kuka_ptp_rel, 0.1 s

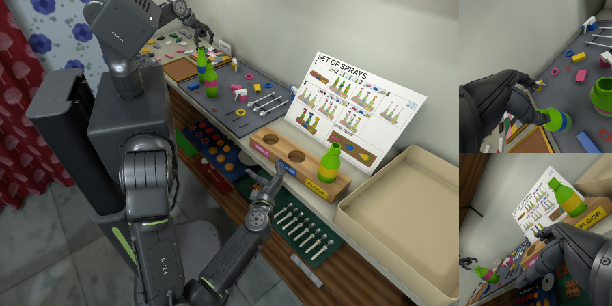R joints -9 47 -20 126 119 -24 11, 375 -71 937, -15 99 0, 99 15 0, 81, tips 13 -10 103, 18 89 104, 3 90 105, -11 90 102, -24 88 86. L joints 93 117 -78 95 93 -68 -5, 301 646 1041, 0 -1 -100, -95 -30 0, 55, tips 12 -6 105, 20 -73 105, 6 -73 105, -8 -34 55, -18 -33 50. Torso joints 683. Base. Camera 181 -604 1569, 12 69 -71, 98 -21 -4

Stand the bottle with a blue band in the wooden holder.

L: PTP_REL {A1 0.15, A2 0.11, A3 -0.90, A4 -1.47, A5 0.65, A6 0.65, A7 -1.78}
L: GRIP(54.9)
